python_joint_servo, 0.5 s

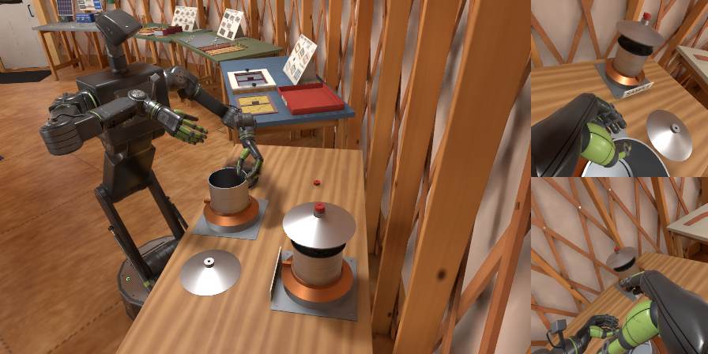R joints 97 29 -88 139 -147 84 -17, 410 49 430, 34 81 -48, 91 -41 -6, 96, tips 15 -12 123, 21 106 124, 4 106 125, -13 107 122, -28 104 102. L joints 22 41 -23 112 51 -62 70, 503 149 222, 5 -75 -66, -95 -25 21, 19, tips 15 -30 124, 21 -64 125, 4 -63 125, -12 -65 121, -27 -66 109. Torso joints 447. Base. Camera 1385 -637 943, -59 61 -53, 73 68 -4
right.servo_j([1.691, 0.504, -1.538, 2.425, -2.574, 1.468, -0.298])
right.gripper.move(0.096)
right.move_thumb(0.015, -0.012, 0.123)
right.move_index(0.021, 0.106, 0.124)
right.move_middle(0.004, 0.106, 0.125)
right.move_ring(-0.013, 0.107, 0.122)
right.move_little(-0.028, 0.104, 0.102)
left.servo_j([0.384, 0.710, -0.395, 1.963, 0.892, -1.089, 1.217])
left.gripper.move(0.019)
left.move_thumb(0.015, -0.030, 0.124)
left.move_index(0.021, -0.064, 0.125)
left.move_middle(0.004, -0.063, 0.125)
left.move_ring(-0.012, -0.065, 0.121)
left.move_little(-0.027, -0.066, 0.109)
torso.move(0.447)
base.move(0.000, 0.000, 0.000)

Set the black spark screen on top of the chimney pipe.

left.servo_j([0.417, 0.716, -0.387, 1.984, 0.911, -1.132, 1.237])
left.gripper.move(0.024)
left.move_thumb(0.015, -0.026, 0.126)
left.move_index(0.021, -0.070, 0.127)
left.move_middle(0.004, -0.066, 0.126)
left.move_ring(-0.012, -0.064, 0.121)
